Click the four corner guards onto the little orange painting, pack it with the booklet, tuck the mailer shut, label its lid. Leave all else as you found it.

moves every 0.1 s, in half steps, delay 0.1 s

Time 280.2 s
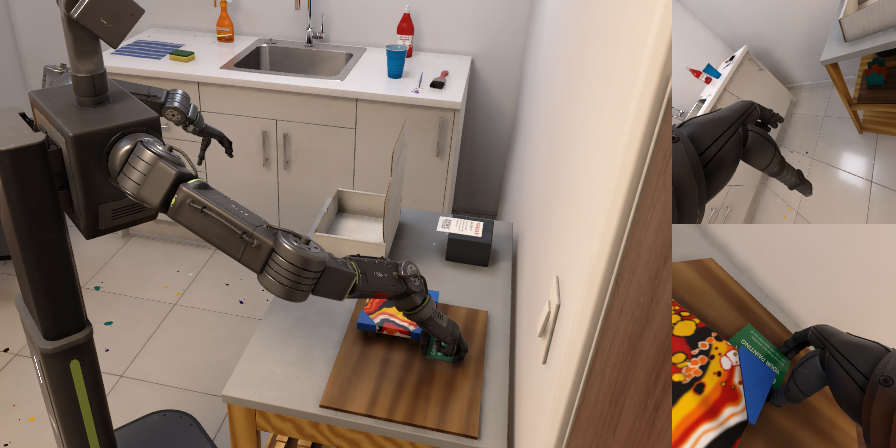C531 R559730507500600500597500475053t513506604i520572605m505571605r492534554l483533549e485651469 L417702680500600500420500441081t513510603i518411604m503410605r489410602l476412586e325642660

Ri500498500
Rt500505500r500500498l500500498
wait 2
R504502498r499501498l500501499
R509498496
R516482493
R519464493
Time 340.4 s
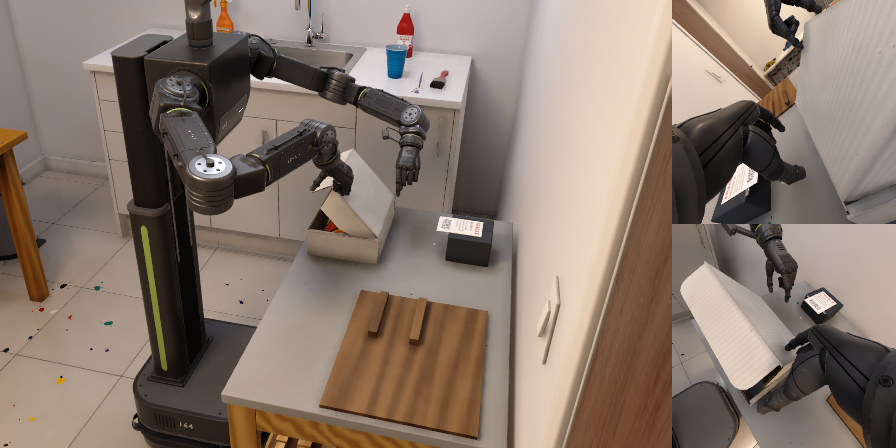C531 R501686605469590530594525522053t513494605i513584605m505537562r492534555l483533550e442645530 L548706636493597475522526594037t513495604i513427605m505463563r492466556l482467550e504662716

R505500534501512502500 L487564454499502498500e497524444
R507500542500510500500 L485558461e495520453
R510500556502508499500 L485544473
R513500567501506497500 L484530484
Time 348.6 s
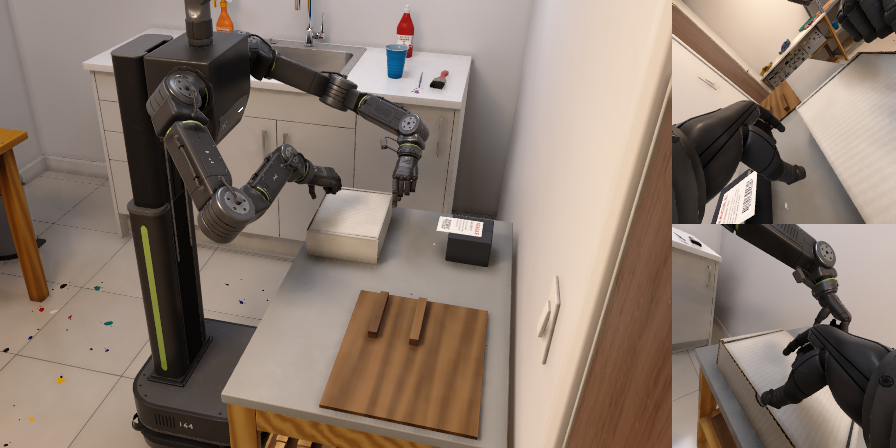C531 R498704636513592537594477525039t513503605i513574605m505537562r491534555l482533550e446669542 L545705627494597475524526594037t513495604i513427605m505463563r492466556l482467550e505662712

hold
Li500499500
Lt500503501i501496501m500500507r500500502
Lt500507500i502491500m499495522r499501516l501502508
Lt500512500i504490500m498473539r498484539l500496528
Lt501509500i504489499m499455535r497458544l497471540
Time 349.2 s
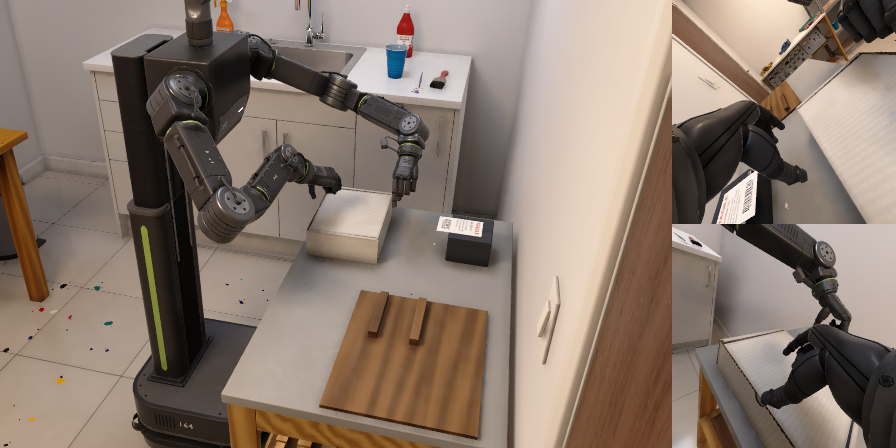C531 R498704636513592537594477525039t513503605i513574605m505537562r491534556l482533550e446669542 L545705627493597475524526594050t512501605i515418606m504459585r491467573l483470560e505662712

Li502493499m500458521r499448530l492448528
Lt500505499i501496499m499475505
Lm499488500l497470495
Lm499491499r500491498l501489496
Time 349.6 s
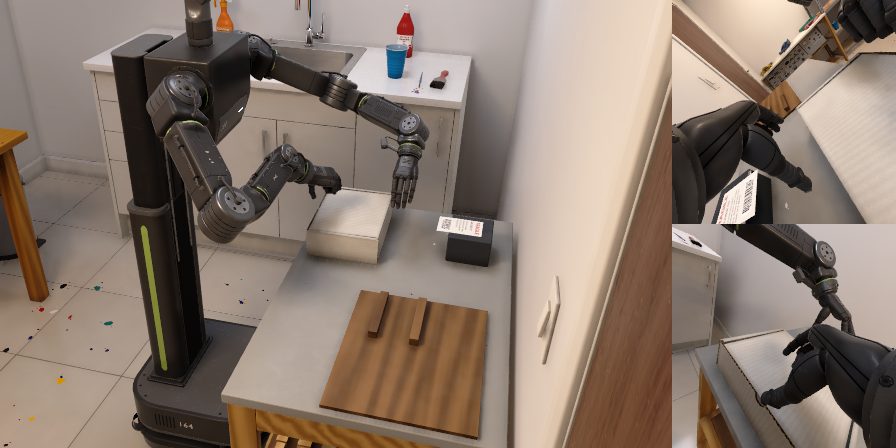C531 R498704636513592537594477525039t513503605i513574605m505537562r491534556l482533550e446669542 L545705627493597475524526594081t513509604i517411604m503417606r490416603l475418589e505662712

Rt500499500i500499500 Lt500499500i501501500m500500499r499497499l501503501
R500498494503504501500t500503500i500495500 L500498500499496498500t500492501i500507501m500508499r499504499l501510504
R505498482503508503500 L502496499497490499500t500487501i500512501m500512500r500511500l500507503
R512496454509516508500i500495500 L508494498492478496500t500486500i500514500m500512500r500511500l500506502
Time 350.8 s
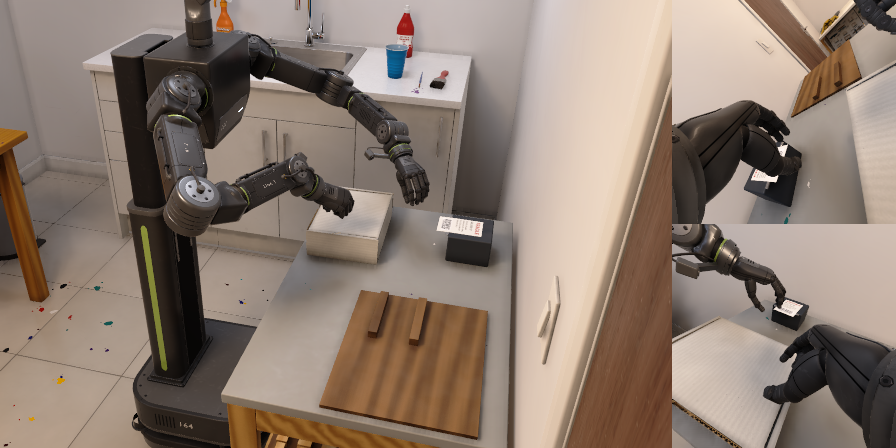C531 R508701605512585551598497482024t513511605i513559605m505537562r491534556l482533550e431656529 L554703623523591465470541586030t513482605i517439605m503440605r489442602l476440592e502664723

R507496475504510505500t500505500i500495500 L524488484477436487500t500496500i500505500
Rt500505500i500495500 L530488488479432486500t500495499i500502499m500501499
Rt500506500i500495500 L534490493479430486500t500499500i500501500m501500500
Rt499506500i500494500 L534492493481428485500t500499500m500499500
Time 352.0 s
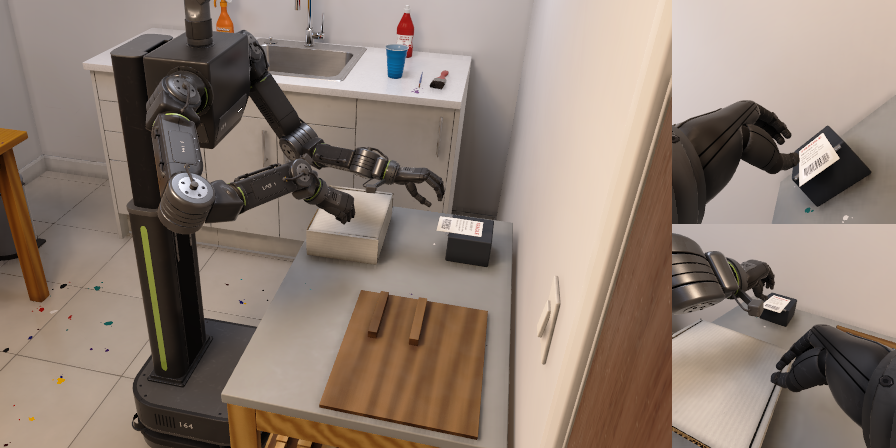C531 R509701601512585552597500477000t512529605i514546605m505537562r491534556l482533550e429655529 L567700618564575482428566520022t513478604i517443605m503443606r489443602l476441592e477694691

Rt500502500 L499498503499496498500
hold
hold
hold
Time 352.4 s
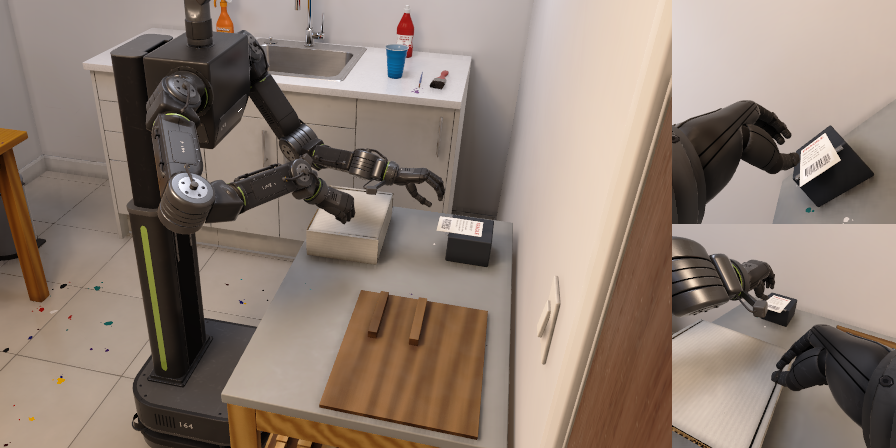C531 R509701601512585552597500477000t513531605i513548605m505537563r491534556l482533550e429655529 L568700618565574483428567519022t513478604i517443605m503443606r489443602l476441592e477694690

hold
hold
hold
L499498504
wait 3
L503508501
L504522501
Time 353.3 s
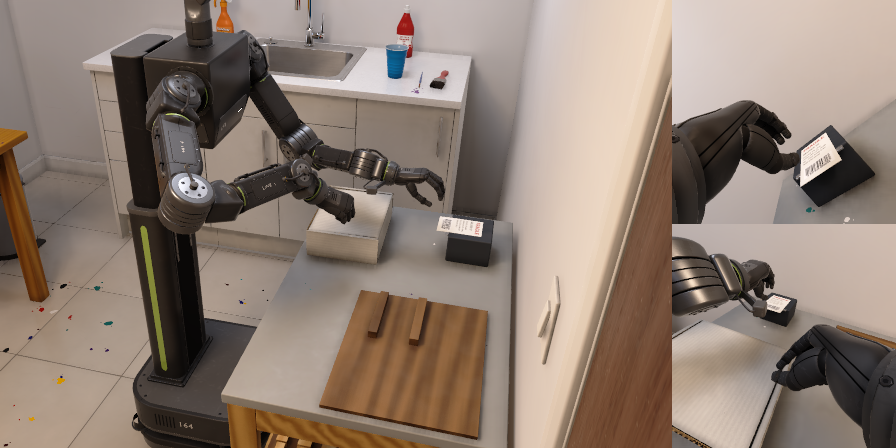C531 R509701601512585552597500477000t513531605i513548605m505537563r491534556l482533550e429655529 L568700618565574483428567519022t513478604i517443605m503443606r489443602l476441592e477694690

L510542499
L514558498
L518566496
L522564497
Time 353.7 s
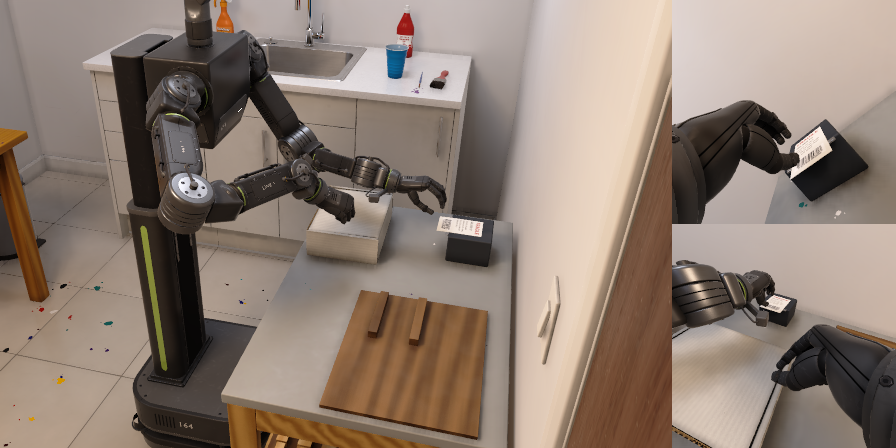C531 R509701601512585552597500477000t513531605i513548605m505537563r491534556l482533550e429655529 L570708617565574483428567519022t513478604i517443605m503443606r489443602l476441592e477694688

L528548495
L529530493e527476481
L525506494e532474490
L520490498e531476498
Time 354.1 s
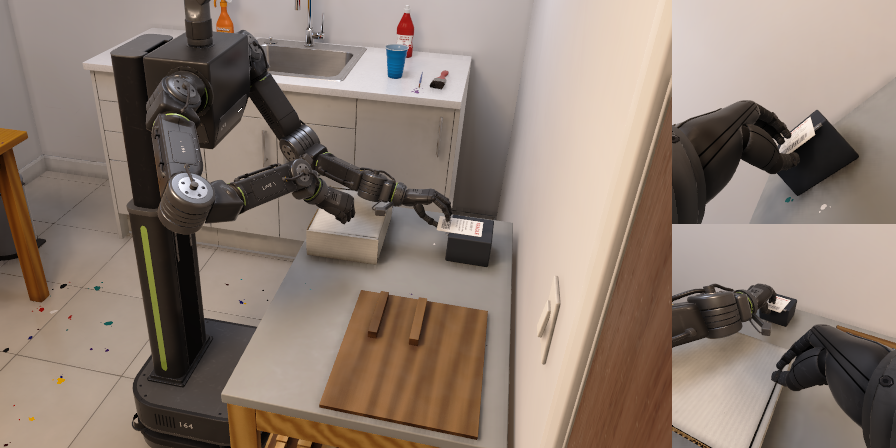C531 R509701601512585552597500477000t513531605i513548605m505537563r491534556l482533550e429655529 L574714616565574483428567519022t513478604i517443605m503444606r489443602l476441592e478692685

L513482500e521484501
L507482502
hold
hold
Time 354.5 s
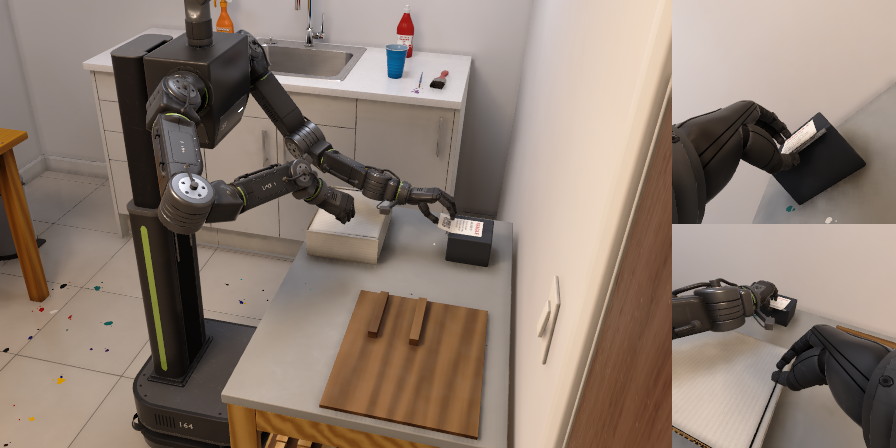C531 R509701601512585552597500477000t513531605i513548605m505537563r491534556l482533550e429655529 L577712616565574483428567519022t513478604i517443605m503443606r489443602l476441592e482690685

hold
Lt500498500i500503500m500504500r500503500l500503500
Lt500495500i500505500m500506500r500506500l500505500
Li500505500l500505500
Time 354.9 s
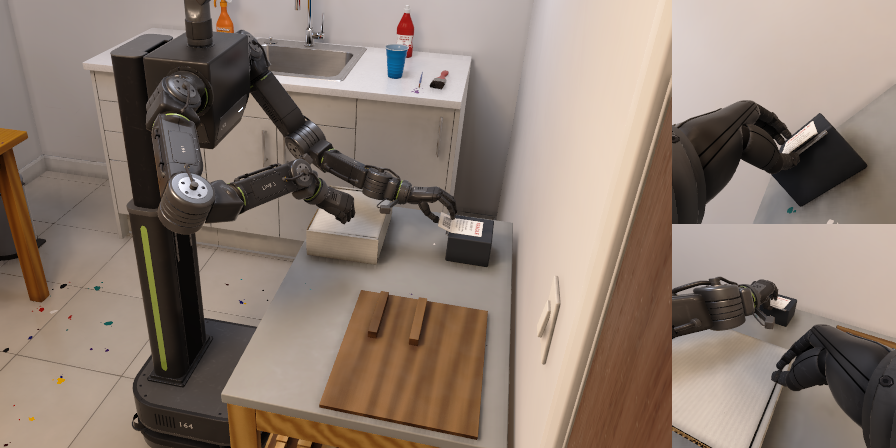C531 R509701601512585552597500477000t513531605i513548605m505537563r491534556l482533550e429655529 L577712616565574483428567519017t513476604i517445605m503447606r489446602l476443592e482689685

Lt500496500i500505500m500506499r500506500l501505500
Lt500496500i500505500m500506500r500506500l501505500
Lt500496500i500505500m500506500r500506500l500505500
Lt500496500i500505500m500505500r500506500l500505500
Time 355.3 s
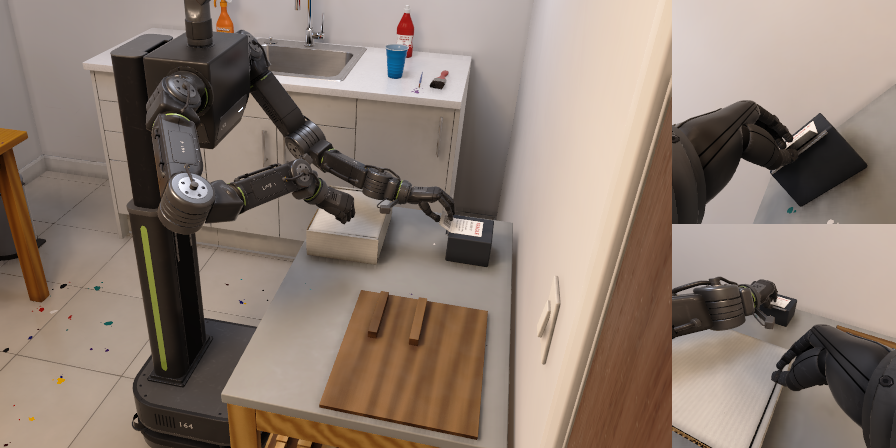C531 R509701601512585552597500477000t513531605i513548605m505537563r491534556l482533550e429655529 L577712616565574483428567519007t513471604i517451605m503453606r489452603l477449592e482689685

Lt500496500i500506500m500505500r500505500l500505500
Lt499496500i500506500l500505500
Lt499495500m500501500
Lt501492497i500505498m500503498r500505499l500506500
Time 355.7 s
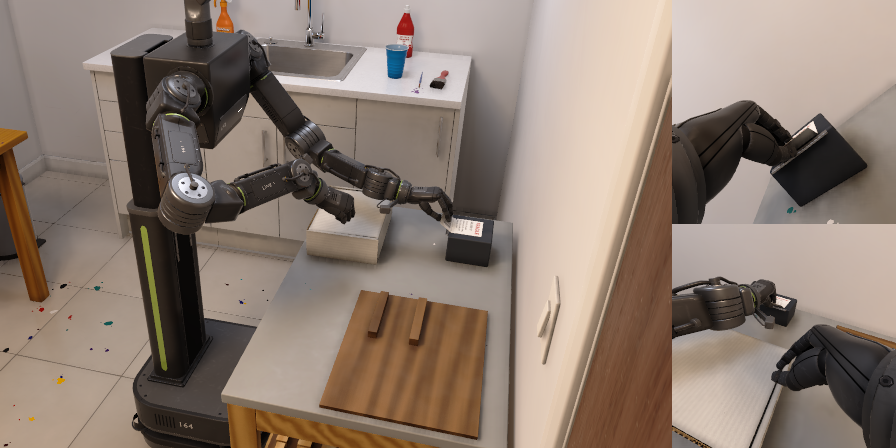C531 R509701601512585552597500477000t513531605i513548605m505537563r491534556l482533550e429655529 L577712616565574483428567519000t513468605i518456606m503457606r489457603l477455592e482689685

Lt503477489i499512494m501507496
Lt506465477i498518489m501511493r501506497
Lt506462474i498518488m501511493r502506497
L497498503t506461474i497520488m501512493r502506497
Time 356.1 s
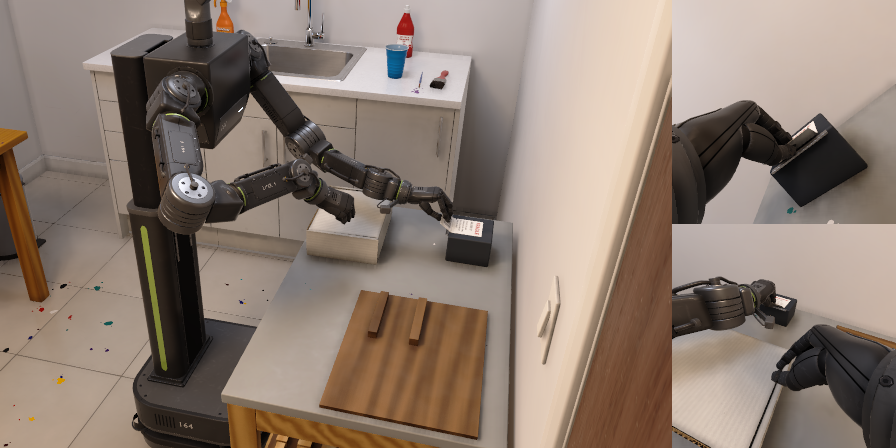C531 R509701601512585552597500477000t513531605i513548605m505537563r491534556l482533550e429655529 L577712616565574483428567519000t513466604i518459605m503458605r489459602l477460592e482689685

L497496503t506462475i497521488
L499494503m502513493
L501486502t506463475
L503476501
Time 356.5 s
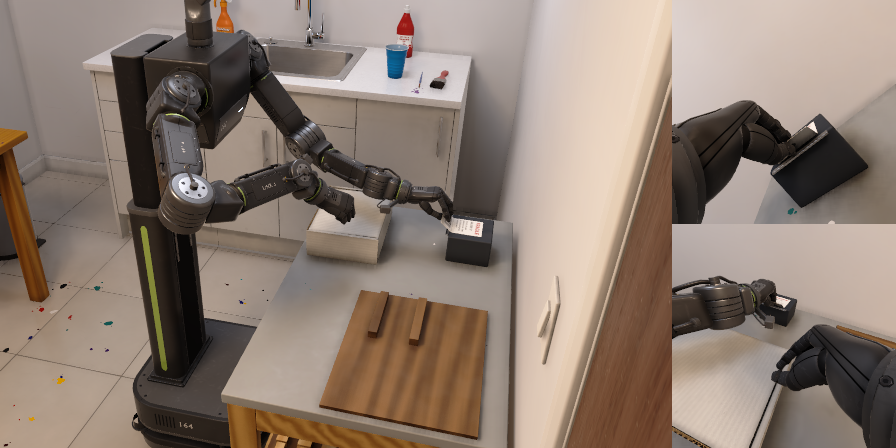C531 R509701601512585552597500477000t513531605i513548605m505537563r491534556l482533550e429655529 L577711615565574483428567519000t513465604i518458605m502458605r489460603l477460592e482689685

L506466500
L511460501
L515454499i497523487m502514492r500501500
L516450499t506464476r500501500
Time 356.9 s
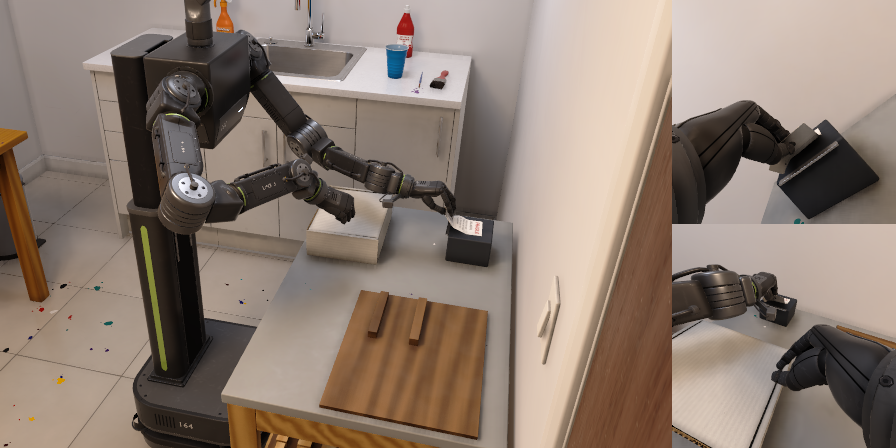C531 R509701601512585552597500477000t513531605i513548605m505537563r491534556l482533550e429655529 L579706615565574483428567519000t513464603i518457606m503458606r491465600l477460592e484688685

L514442498
L512434498
L503430501500504500500
L489430506500510500500
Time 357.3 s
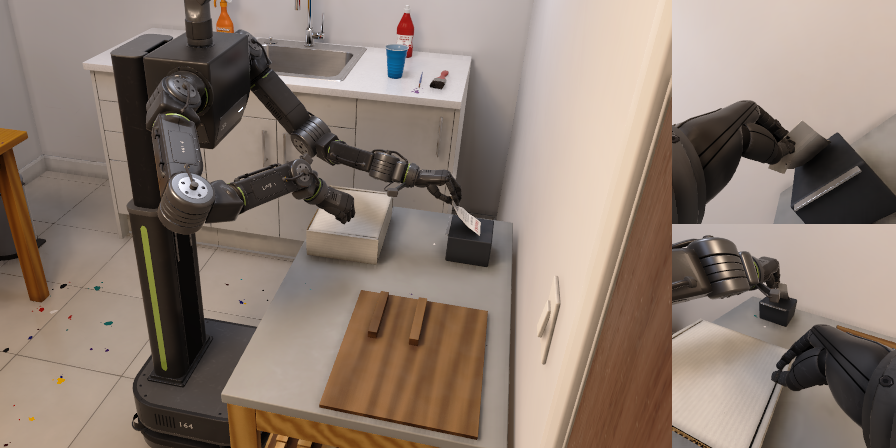C531 R509701601512585552597500477000t513531605i513548605m505537563r491534556l482533550e429655529 L581696615565574483428567519000t513463603i518457606m504458606r490466600l477460592e487685685

L464444512500524500500t505466477i497525486r500501499e515500558
L439460518500540500500
L415478523500556500500
L401490524498568501500
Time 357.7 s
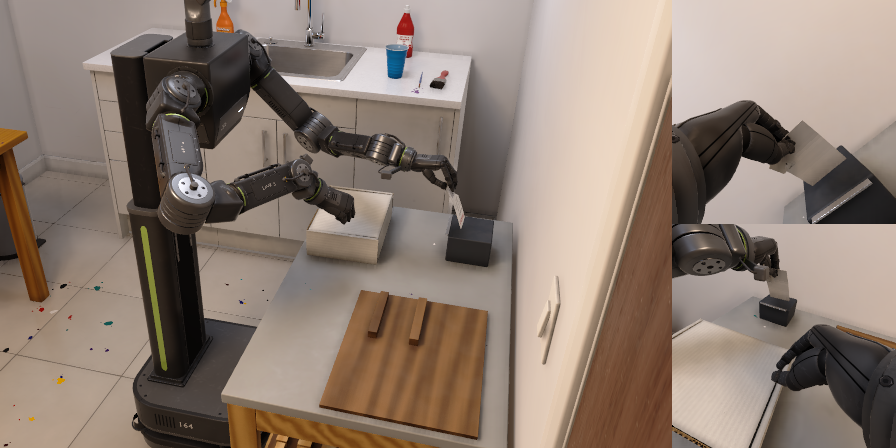C531 R509701601512585552597500477000t513531605i513548605m505537563r491534556l482533550e429654529 L573689616561574472433567531000t513464603i518457606m504458606r490467599l477460592e489686697

L392496524498574501500
L388498526498576501500
L388500526501578502500
L388500526501578502500
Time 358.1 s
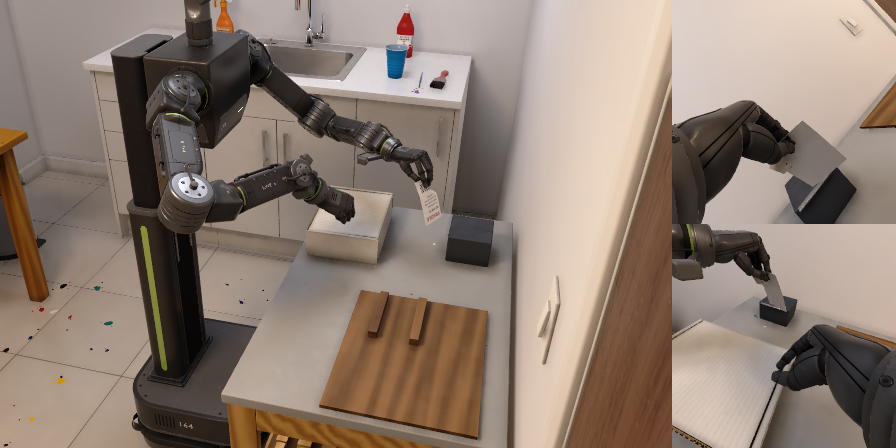C531 R509701601512585552597500477000t513531605i513548605m505537563r491534556l482533550e429654529 L556688619546574451451567555000t513464603i518457606m504458606r490467599l477460592e491681720

L391500527499578503500
L391500527499576504500
L394500530499574504500
L399500531499574504500e557322521
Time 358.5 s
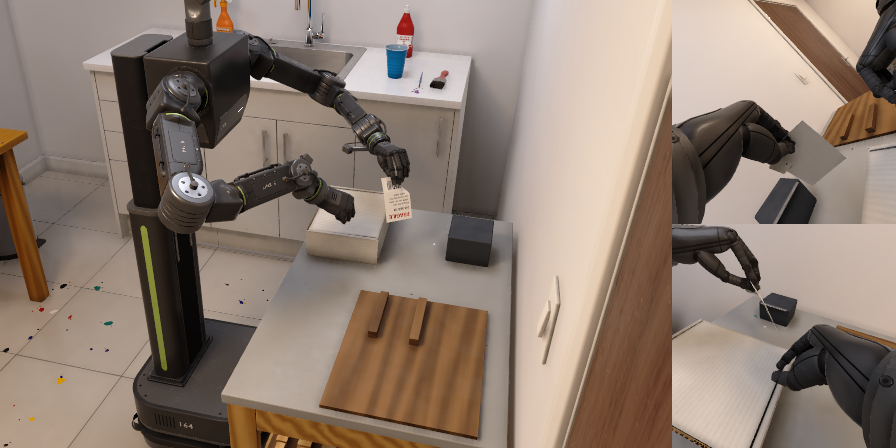C531 R509701601512585552597500477000t513531605i513548605m505537563r491534556l482533550e429654529 L537688621522574436478567571000t513464603i518457606m504458606r490467599l477460592e499659734

L401500532501572504500t505466478m501515491r500500501e547342497
L401500532501572504500e537368479
L412500526503564503500e527406472
L431500520503552503500e521436468
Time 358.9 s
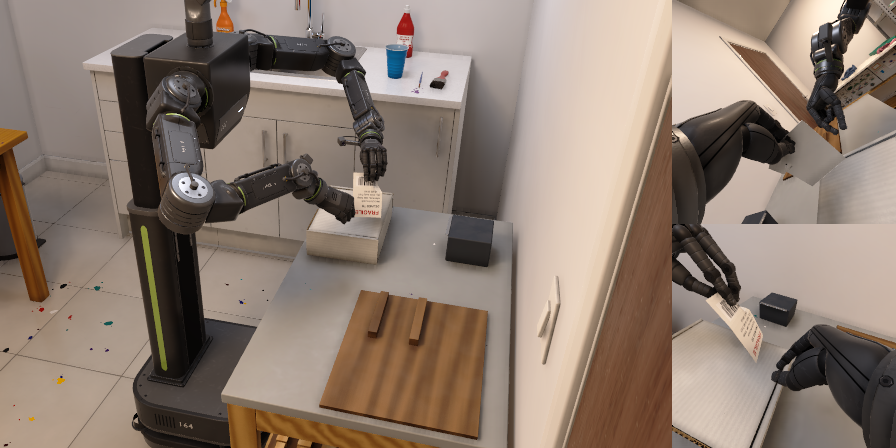C531 R509701601512585552597500477000t513531605i513548605m505537563r491534556l482533550e429655529 L521687625496573432505568573000t513464603i518457606m503458606r490467600l477460592e505638734

L454500513503536501500
L471502509503522501500
hold
hold
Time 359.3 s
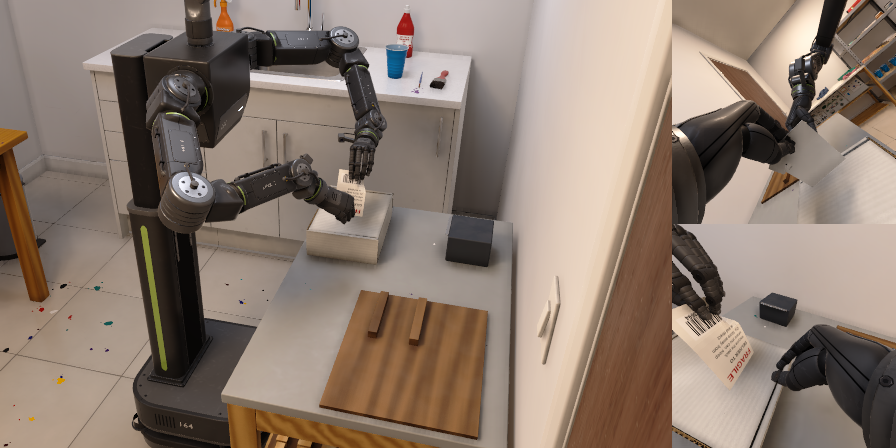C531 R509701601512585552597500477000t513531605i513548605m505537563r491534556l482533550e429654529 L515688626485574434516567572000t513464603i518457606m503458606r490467600l477460592e507634731

hold
hold
L497504499500502500500
L497512499
L498522501
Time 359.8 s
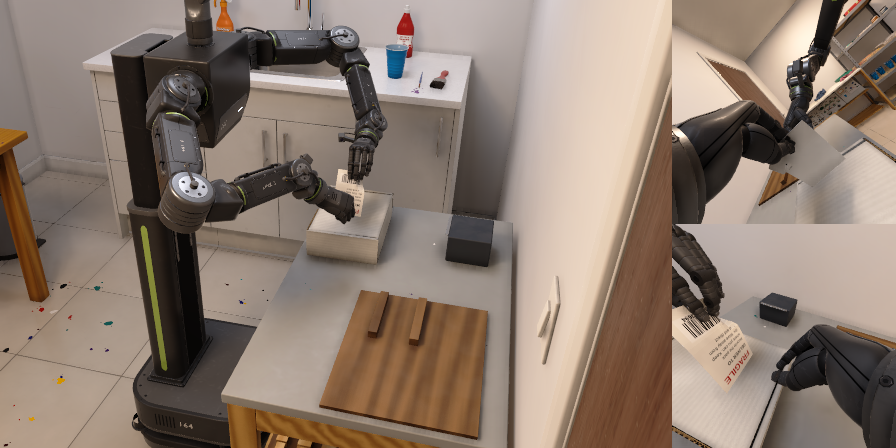C531 R509701601512585552597500477000t513531605i513548605m505537563r491534556l482533550e429654529 L515688626484574435517567572000t513464603i518457606m503458606r490467600l477460592e507634731

L500530506
L501532516
L504532526
L504530532
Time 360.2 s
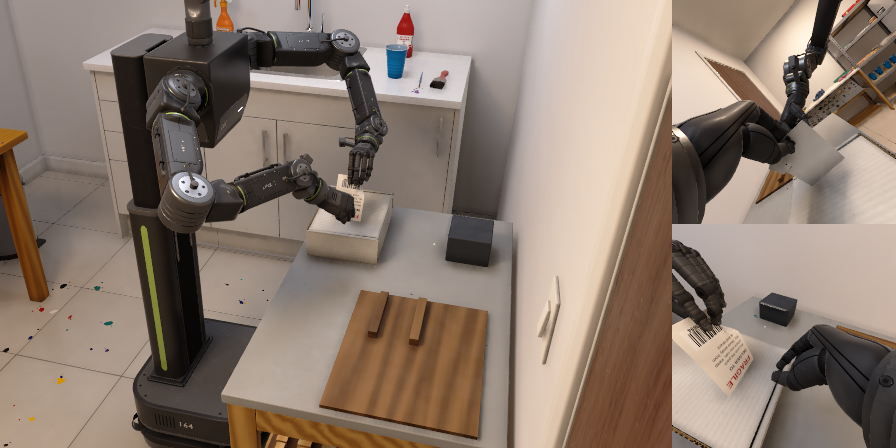C531 R509701601512585552597500477000t513531605i513548605m505537563r491534556l482533550e429654529 L515693628484574435517567572000t513464603i518457606m503458606r490467600l477460592e507637731

R499498503 L505530536t505466478i497526485m502515490
R500500513 L505530536
R504500526 L507530535
R512504555500502500500 L507532534
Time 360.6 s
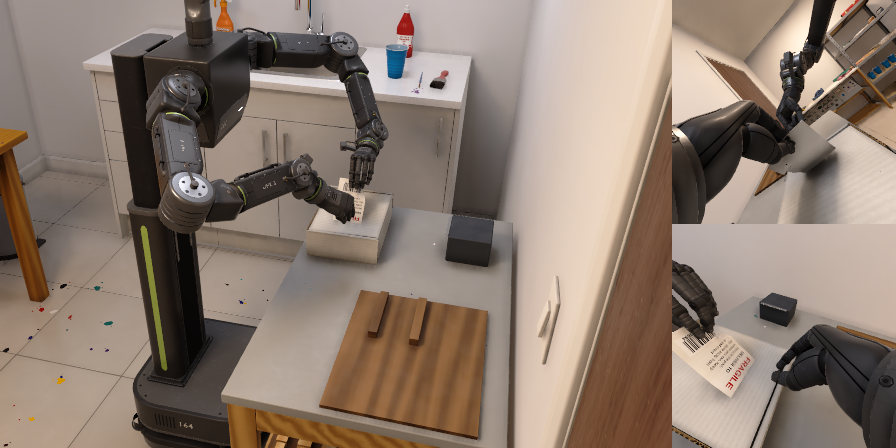C531 R509701602512585552597500477000t513531605i513548605m505537563r491534556l482533550e430655529 L516698633484574435517567572000t513464604i518457606m503458606r490467600l477460592e505639733

R518508582 L506534532
R523514604 L505536528
R523518610 L504536524
R521524596 L502534518
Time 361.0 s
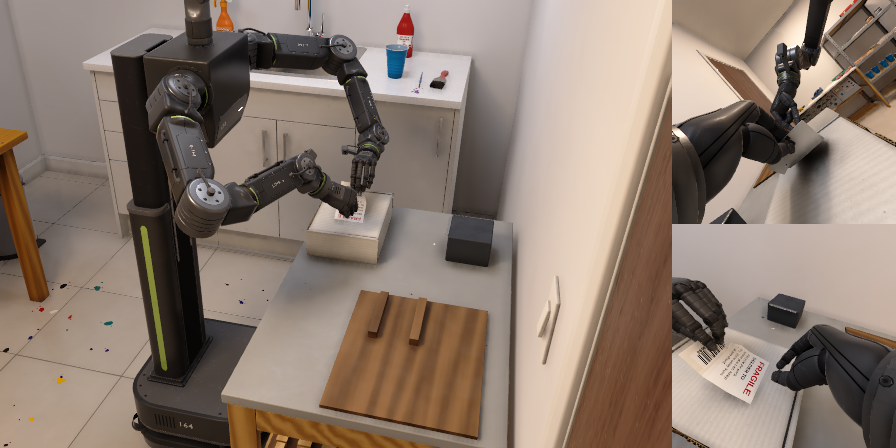C531 R512703614512585552597500477000t513531605i513548605m505537563r491534556l482533550e441664537 L518703638484574435517567572000t514464604i518457606m503458606r490467600l477460592e504642734

R515530579e554544556 L501530515
R510534558 L499524511
R508536544 L498518507
R505532530 L499510504
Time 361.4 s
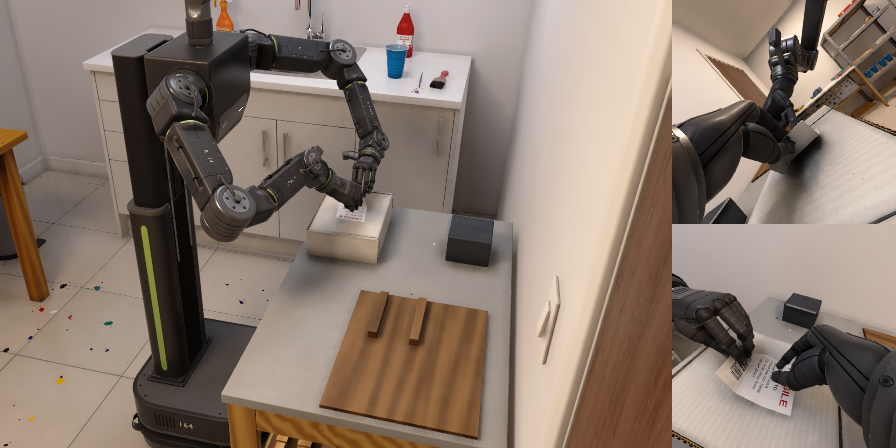C531 R515708627513585551597500477000t513531605i513548605m505537563r491534556l482533550e448670545 L518708640484574435517567572000t514464603i518457606m503458606r490467600l477460592e504645734

R502532520
R499526509
R497522499 Lt504467479m502516490r501501499
R496512487
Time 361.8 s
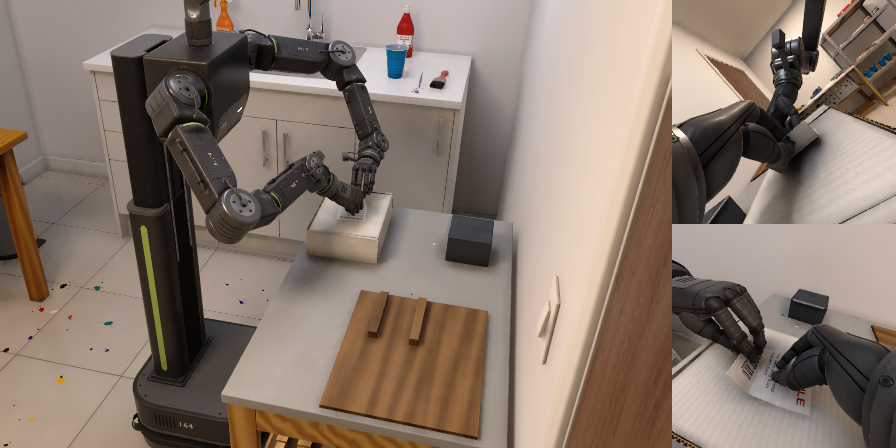C531 R516713630513585552597500477000t513531604i513548605m505537563r491534556l482533550e448673547 L518709640484574435517567572000t514464603i518457606m503458606r490466601l477460592e504645734

R493510479
R493508471
R492506469t497499500
R493504473
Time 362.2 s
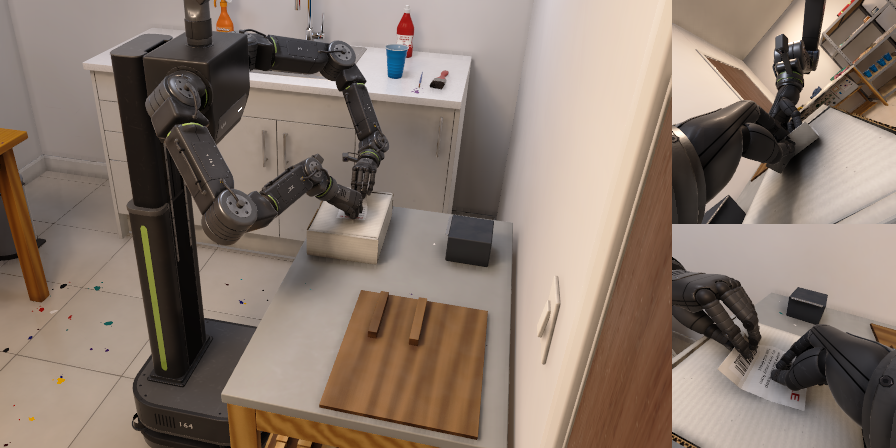C531 R515714627513585552597499477000t514532604i514547605m505537563r491534556l482533550e446672545 L518709640484574435518567572000t513464604i518457606m503458606r491465601l477460592e504645734

R493504477
Rt497498500
Rt496498500
hold
